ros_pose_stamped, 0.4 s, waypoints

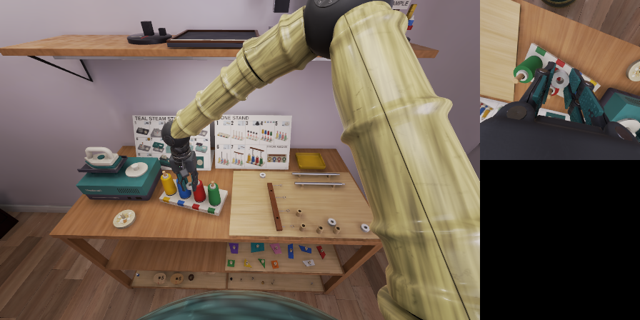R 605 234 195, 0 0 -100, -6 100 0, 27. Base. Camera 134 6 742, 75 5 -66, 6 -100 0
pose: {position: {x: 0.6048, y: 0.2337, z: 0.1947}, orientation: {x: 0.028, y: -1.000, z: 0.001, w: 0.002}}
gripper: {position: 0.0269}
base: {forward: 0.0000, left: 0.0000, turn_left: 0.000}

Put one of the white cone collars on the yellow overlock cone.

pose: {position: {x: 0.6507, y: 0.3736, z: 0.2051}, orientation: {x: -0.002, y: -1.000, z: -0.002, w: -0.004}}
gripper: {position: 0.0166}
base: {forward: 0.0000, left: 0.0001, turn_left: 0.000}
